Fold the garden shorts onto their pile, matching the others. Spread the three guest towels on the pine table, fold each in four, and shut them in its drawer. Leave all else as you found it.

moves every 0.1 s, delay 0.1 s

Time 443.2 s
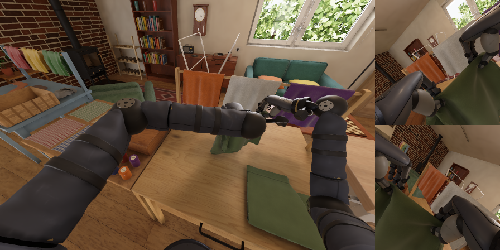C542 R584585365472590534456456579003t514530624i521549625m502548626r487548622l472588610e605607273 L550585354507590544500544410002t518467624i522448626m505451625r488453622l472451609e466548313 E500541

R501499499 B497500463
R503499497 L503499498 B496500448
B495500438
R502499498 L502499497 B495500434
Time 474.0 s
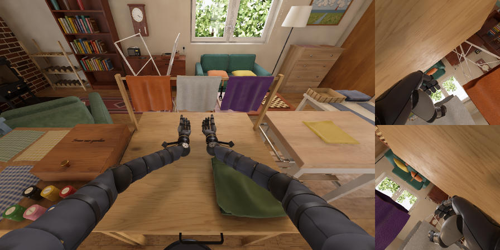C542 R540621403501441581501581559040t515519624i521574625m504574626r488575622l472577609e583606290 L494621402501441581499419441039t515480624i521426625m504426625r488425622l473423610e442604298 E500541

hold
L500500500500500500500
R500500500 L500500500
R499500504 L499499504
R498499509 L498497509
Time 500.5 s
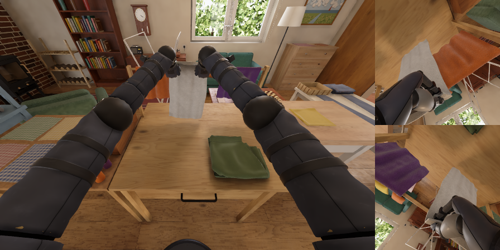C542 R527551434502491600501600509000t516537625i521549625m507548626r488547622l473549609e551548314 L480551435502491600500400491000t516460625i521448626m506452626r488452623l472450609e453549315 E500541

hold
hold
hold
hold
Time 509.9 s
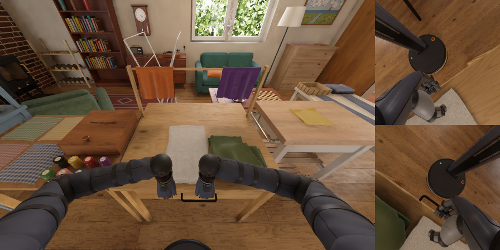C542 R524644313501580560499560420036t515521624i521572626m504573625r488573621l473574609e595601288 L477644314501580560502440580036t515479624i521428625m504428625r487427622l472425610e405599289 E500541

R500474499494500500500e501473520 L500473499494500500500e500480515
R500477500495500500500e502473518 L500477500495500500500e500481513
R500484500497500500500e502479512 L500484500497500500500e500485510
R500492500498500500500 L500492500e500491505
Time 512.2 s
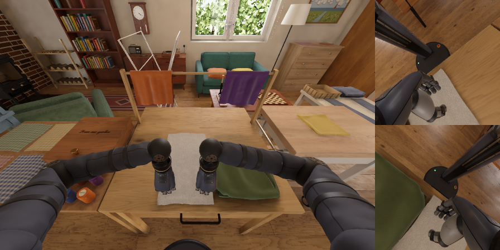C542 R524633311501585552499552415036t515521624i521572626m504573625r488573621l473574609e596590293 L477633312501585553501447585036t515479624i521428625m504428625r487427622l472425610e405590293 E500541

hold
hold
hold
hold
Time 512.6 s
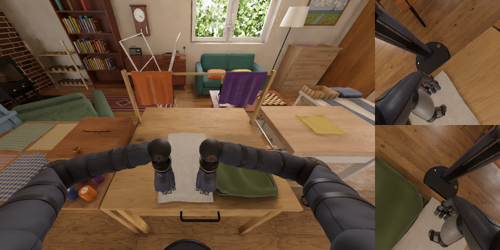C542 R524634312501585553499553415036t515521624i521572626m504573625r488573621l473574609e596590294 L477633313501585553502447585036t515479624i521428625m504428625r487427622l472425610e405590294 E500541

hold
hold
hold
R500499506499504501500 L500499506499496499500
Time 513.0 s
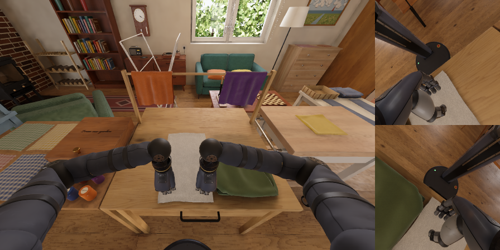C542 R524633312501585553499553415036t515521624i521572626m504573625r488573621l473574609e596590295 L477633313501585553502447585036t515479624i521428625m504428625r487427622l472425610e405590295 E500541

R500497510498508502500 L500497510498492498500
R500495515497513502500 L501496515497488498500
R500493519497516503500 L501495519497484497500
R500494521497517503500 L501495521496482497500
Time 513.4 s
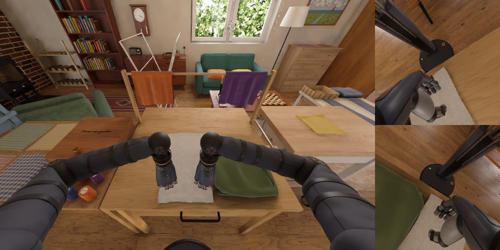C542 R524631318507587549481549415036t515521624i521572626m504573625r488573621l473575609e596589296 L477632319495587549484450585036t515479624i521428625m504428625r487427622l472425610e406590296 E500541

R500495521496518503500 L500495521496482497500
R499495521496518504500 L500495521497482497500
R500495521497517504500 L500496521497483496500
R500495520497517503500 L500497521497483496500
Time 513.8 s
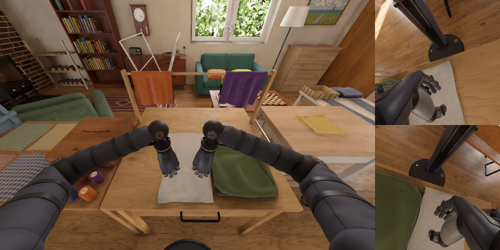C542 R525629327514590541456543421036t515521624i521572626m504573625r488573621l473575609e594589297 L477630328487590541459457580036t515479624i521428625m504428625r487427622l472425610e407590297 E500541

R500496520497518503500 L500497520496482497500
R500497521497518504500 L501497520496482497500
R500497520497517504500 L500498520497483496500
R501497519496517503500 L500498520497483496500
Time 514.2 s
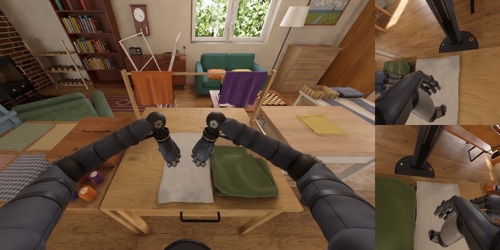C542 R525628336519593531434536434036t515521624i521572626m504573625r488573621l473575609e593589298 L476629337482593532436464568036t515479624i521428625m504428625r487427622l472425610e409590298 E500541

R501498520496518503500 L500498520496483497500
R500498520497518504500 L500498520496483497500
R500498519497517504500 L500499519497482497500
R501499519497517503500 L500499519497482497500
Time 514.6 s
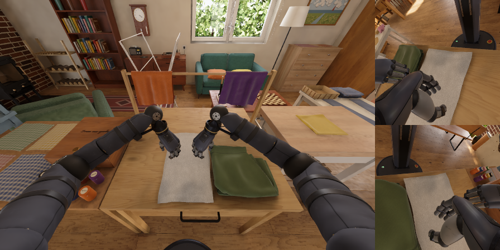C542 R525627344521596519417528452036t515521624i521572626m504573625r488573621l473574609e591589299 L476628345479596520418472550036t515479624i521428625m504428625r487427622l472425610e412589299 E500541

R501499519497518503500 L499499519497483496500
R501499519497518503500 L499500519497483496500
R501499519497517503500 L499500518496482497500
R500499518497517504500 L499499518496482497500
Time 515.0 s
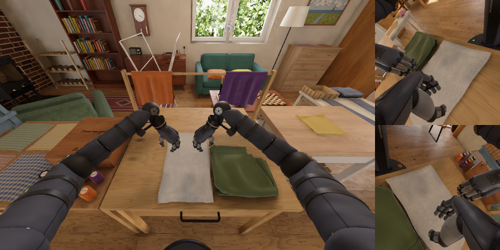C542 R526627352520598509406522475036t515521624i521572626m504573625r488573621l473575609e589588300 L476628353480598509406479528036t515479624i521428625m504428625r487427622l472425610e414589301 E500541

R501500518497518504500 L500500518497483497500
R501501518498518503500 L499500518499483497500
R501500517500518503500 L499500518500482497500
R501500516501518503500 L499501516501482497500
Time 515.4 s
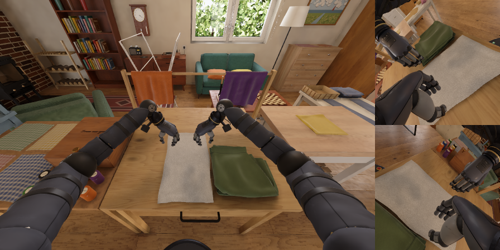C542 R526627360516599500401516502036t515521624i521572626m504573625r488573621l473575609e587589300 L476628361484599501401484502036t515479624i521428625m504428625r487427622l472425610e416589301 E500541

R501502516502518502500 L499502515501482498500
R501503516502518502500 L499503515501482498500
R501503515502518502500 L499503516502482498500
R501504515502518502500 L499504516502482498500
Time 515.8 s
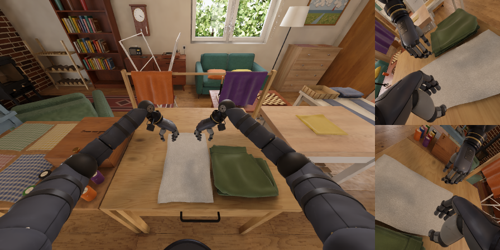C542 R526628367513599498405513529036t515521624i521572626m504573625r488573621l473575609e587590299 L476629368487599498404487474036t515479624i521428625m504428625r487427622l472425610e416591300 E500541

R501505515502518502500 L499505515502482497500
R501506514502518503500 L499506514502482497500
R501506514502518503500e501502499 L499506514502482498500
R501506515502518502500 L500506515502482498500
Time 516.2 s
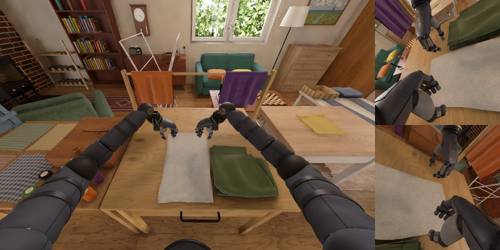C542 R527631374508600498417508555036t515521624i521572626m504573625r488573621l473575609e588592299 L476632375492600498415492448036t515479624i521428625m504428625r487427622l472425610e416593299 E500541

R501507515502518502500 L500507515502482498500e501502499
R500508514501518502500 L499508515501482498500
R501508515501518502500 L498508515501482498500
R501508515502518502500 L499508515502482498500
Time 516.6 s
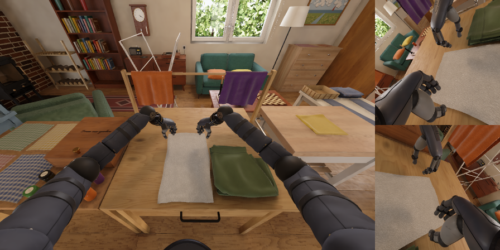C542 R527634380504600497435505576036t515521624i521572626m504573625r488573621l473575609e585593299 L476635381496600498432495427036t515479624i521428625m504428625r487427622l472425610e418594299 E500541

R501509515502518502500 L499508515502482498500
R501509516502518502500 L500509515502482497500
R501509516502518502500 L499509515502481498500
R501511516502518502500 L499510516502481499500
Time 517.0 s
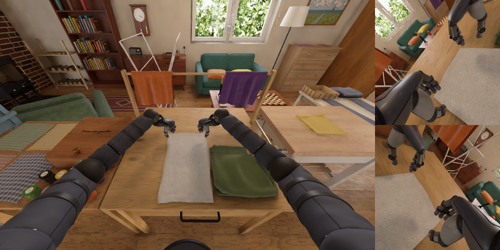C542 R527638388500600499458501591036t515521624i521572626m504573625r488573621l473575609e581595299 L475639388500600500455500410036t515479624i521428625m504428625r487427622l472425610e422596300 E500541

R501513517501518501500 L500512517501482500500
R500516518501518500500 L500514517501482500500
R500517518502518499500 L500514517501482500500
R500515514501515499500 L500512513501486500500
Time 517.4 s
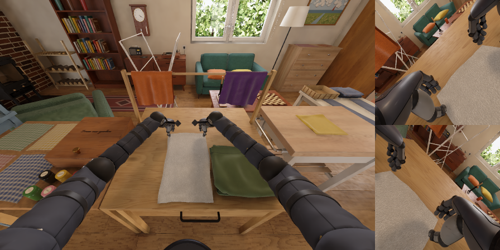C542 R528645395500600501485499599036t515521624i521572626m504573625r488573621l473575609e572596301 L475645396501600501482501402036t515479624i521428625m504428625r487427622l472425610e431597302 E500541

R500510510501510500500 L500508509501490500500
R501504505501505500500 L500505504
L500501501
hold
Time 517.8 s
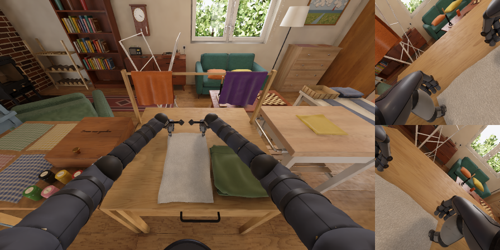C542 R528647398500600502495498600036t515521624i521572626m504573625r488573621l473575609e568596302 L475648398501600501491501400036t515479624i521428625m504428625r487427622l472425610e434596303 E500541

hold
R500506499 L500506498500499500500
R500512499 L499512497
R499513499 L499513497501500500500
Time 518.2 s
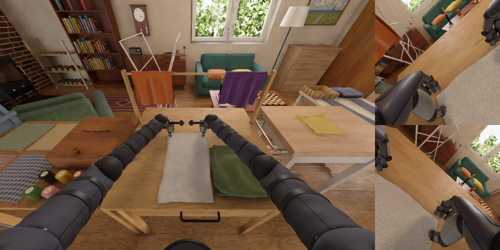C542 R528650398500600502495498600036t515521624i521572626m504573625r488573621l473575609e567596302 L475650398500600501492501400036t515479624i521428625m504428625r487427622l472425610e435597302 E500541

R499511499501500500500 L499510498
R500509499 L499509498
R501508499 L500507499
R500506500 L501506500
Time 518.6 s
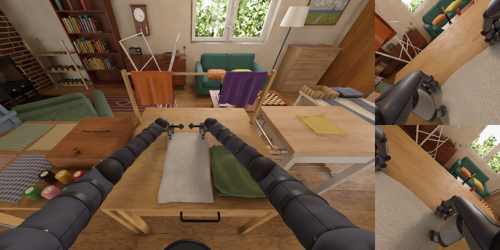C542 R528654398500600503495497600036t515521624i521572626m504573625r488573621l473575609e566598301 L475654397501600502491503400036t515479624i521428625m504428625r487427622l472425610e435599301 E500541

R500505500 L500505500
L500505500
hold
R501505500i500500499 Lt501500501m500499500
hold
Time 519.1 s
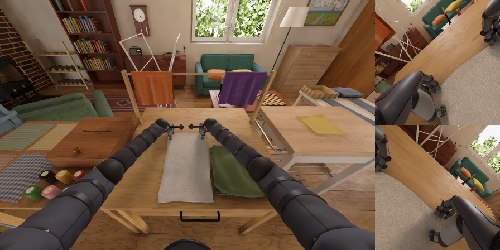C541 R528654398500600503494497600036t515521624i521572625m504573625r488573621l473575609e566598302 L475654398500600503491503400036t514479624i521428625m504428625r487427622l472425610e435599302 E500541

Rt501504500i500495500m500496500r500496500l500495500 Lt501497500i500504500m500504500r500505500l500503500
Ri500496500m500495500r500495500 Lt501495500i500505500r500506500l500504500
Rm500495500l500495500 Li500505500m500505500
Rt500504500i500495500m500495500r500495500l500495500 Lt501495500i500505500m500505500r500506500l500504500
Rt500504500m500495500r500495500l500495500 Lt501495500i500505500m500505500r500506500l500505500
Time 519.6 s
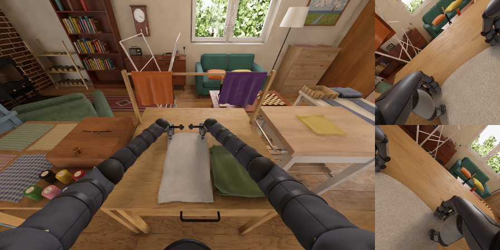C541 R528654398500600503494497600029t515523624i521568625m504567625r488568621l473569609e566598302 L475654398501600503491503400028t514476625i521433625m504433625r487433622l472429610e435599302 E500541

Rt500505500i500496500m500495500r500495500l500495500 Lt501494500i500505500m500505500r500506500l500505500
Rt500505500i500495500m500495500r500495500l500495500 Lt501494500i500505500m500505500r500506500l500506500
Rt501505500i500495500m500495500r500495500l500496500 Lt501494500i500505500m500505500r500506500l500506500
Rt501506500i500495500m500495500r500495500l500496500 Lt501493500i500506500m500505500r500506500l500506500
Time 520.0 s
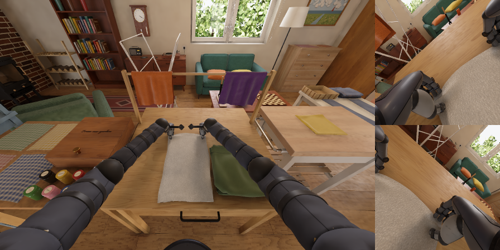C541 R528654398500600503494497600021t514526625i521562625m504561625r488561622l472562609e566598302 L475654398501600503491503400018t515472625i521439626m504439625r487441622l472436610e435599302 E500541

Rt501506500i500495500m500495500r500495500l500496500 Lt500493499i500506500m500505500r500506500l500506500
Rt500507500i500495500m500495500r500495500l500496500 Lt500492499i500506499m500505500r500506500l500506500
Rt500507500i500494500m500495500r500495500l500496500 Lt500493499i500506499m500505500r500506499l501506500
Rt500507500i500494500m500495500r500495500l500496500 Li500506500m500505500r500506499l501506500
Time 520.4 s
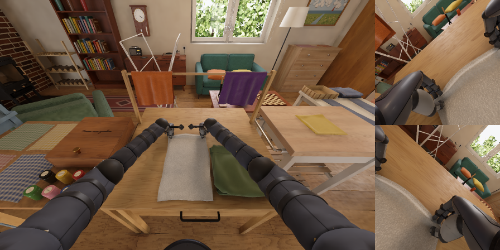C541 R528654398500600503494497600011t515530625i521557626m504556625r487556622l472558609e566598302 L475654398501600503491503400007t514466624i521445625m504444625r487448622l472443610e435599302 E500541

Rt500508500i500494500m500495500r500495500l500496500 Lt501495500m500505500l500506499
Rt501508499i500494499m500494500r500495500l500495500 Lt501494500i500506499m500505500l500505499
Rt501504499i500493498m500494500r500495500l500495500 Lt501493499i500506498m500506499
Rt501514496i499493498m500496498l500495500 Lt501490497i500508497m500503498
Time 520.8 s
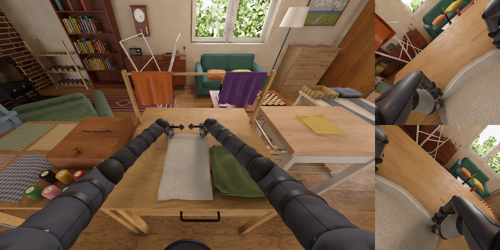C541 R528654398500600503494497600003t514533626i521551626m504551627r487549622l472552609e566598302 L475654398501600503491503400002t515465626i521448626m504448626r487453621l472450609e435599302 E500541

Rt503528490i498487495m501493496 Lt503475491i498515494m501507496
Rt505541482i498481491m501491494 Lt505463482i497522490m501510494
Rt506543479i498480490m501489494 Lt505460480i497524489m501512494
hold
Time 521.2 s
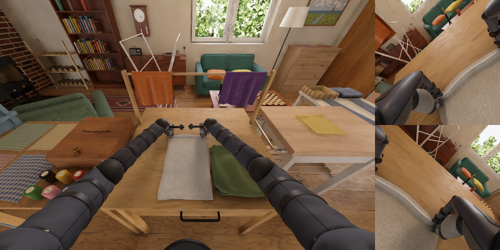C541 R527654398500600503494497600001t514535626i520550626m503551626r487547622l472549609e566598302 L475654398501600503491503400000t515464625i521449626m502450625r487453621l472451609e435599302 E500541

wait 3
Rt505542479
Ri497479489
Ri496478489m503487493
hold
hold
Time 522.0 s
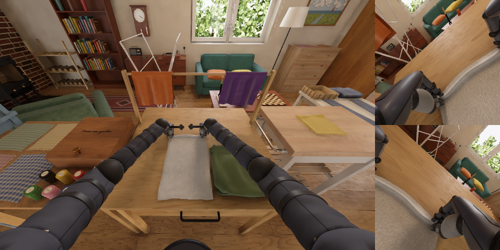C541 R528654398500600503494497600000t514536625i522550626m501551626r487547622l472549609e566598302 L475654398501600503491503400000t515463625i522449626m502451625r487453621l472451609e435599302 E500541

hold
Rt505542479
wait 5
R501503499 L499503498500500500500
R501500496 L499500496
R501496492501500500500 L499495493501500500500t505461480
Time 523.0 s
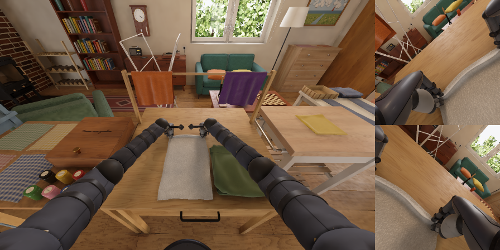C542 R528654398500600503494497600000t515536626i522550626m501551626r487547622l472549609e567598301 L475654397501600503491503400000t515463625i522449626m502451625r487453621l472451609e434600300 E500541

R500491489502500500500 L500490489502500500500
R500487489503500500500 L500487488502500500500
R500486489e515502495 L500487489502500500500t505461479m503511495e486501495
R501488490502500500500e515501496 L500488490502500500500
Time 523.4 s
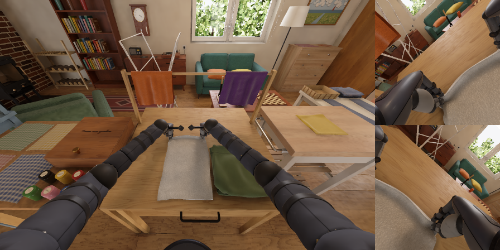C542 R528649393500600506494494600000t515536626i522550626m501551626r487547622l472549609e574601298 L475650393501600506491506401000t516462625i522449626m502451625r487453621l472451609e428602298 E500541

R500489490 L500489490502500500500
R500488489502500500500t505542479 L500488489
R500487490 L500487490502500500500
R500490492501500501500 L500490492
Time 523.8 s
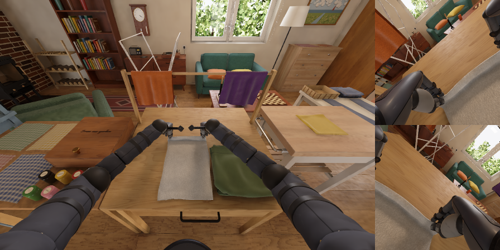C542 R528644388500600509495491599000t516537626i522551626m501550626r487547622l472549609e579602295 L475644388500600509491509401000t516462625i522449626m504451626r487453621l472451609e423603295 E500541

R500494494 L500494494
R500497497500500500500 L500497497500500499500
hold
L500500500500500500500
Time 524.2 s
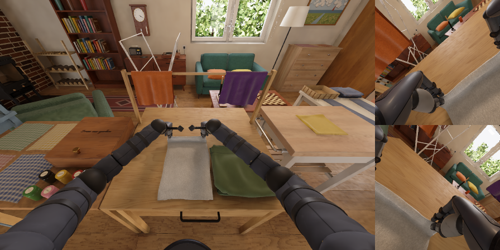C542 R528642386499599510495490599000t516537626i522551626m501550626r487547622l472549609e580602294 L475642386501599510492510401000t516462625i522449626m504451626r487453621l472451609e421603294 E500541

hold
hold
R500495493501500500500 L500495493501500500500
R500490485502500500500 L500490486502500500500
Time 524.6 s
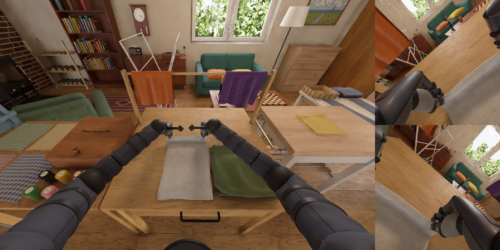C542 R528641385499599511495489599000t516537626i522551626m501550626r487547622l472549609e581602294 L475641385501599511491511401000t516462625i522449626m504451626r487453621l472451609e420604293 E500541

R500485477503500500500 L499485477503500500500
R499482471504500500500 L499482471504500500500
R500483469504500500500 L499483468504500500500
R500486469504500500500 L500485468503500499500
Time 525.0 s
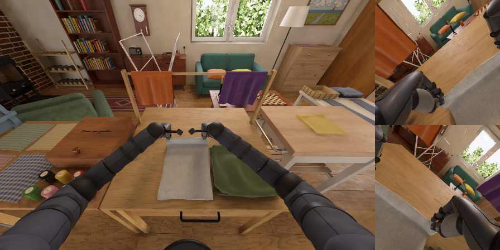C542 R527634374499599517495483598000t516537626i522551626m501550626r487547622l472549609e588605288 L474634374501599516492517402000t516462625i522449626m504451626r487453621l472451609e413606288 E500541

R499489469504500501500e516504486 L500488469503500499500e483503485
R499491468503500501500 L500491469504500500500e484503485
R500494468503500500500 L499495469504500500500
R500497468504500500500 L499498468503500500500
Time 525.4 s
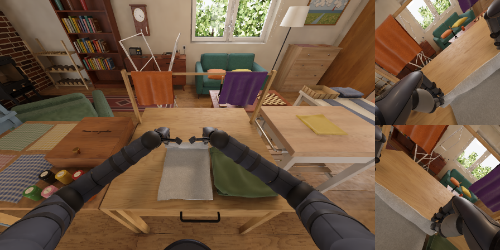C542 R527630360499597523495477597000t516537626i522551626m501550626r487547622l472549609e595608282 L474630360502597523492523403000t516462625i522449626m504451626r487453621l472451609e406609281 E500541

R500501467503500500500 L500500467503500500500
R500504466503500500500 L500503466503500500500
R499506465503500500500 L500506465503500499500
R499508464503500500500e510507480 L499508465503500500500
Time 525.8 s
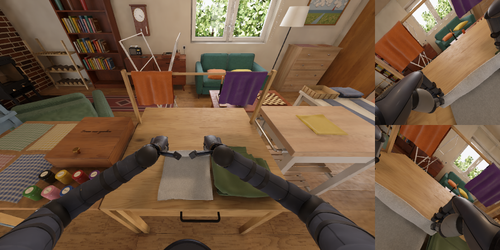C542 R527631345498596528495472596000t516537626i522551626m501550626r487547622l472549609e599612273 L474631345503596528492528404000t516462625i522449626m504451626r487453621l472451609e401612271 E500541

R500510464502500500500 L500510465503500500500e489505478
R500511466502500500500 L500511466502500500500
R500512469503500500500 L500512469502500500500
R500512471503500500500 L500512471503500500500
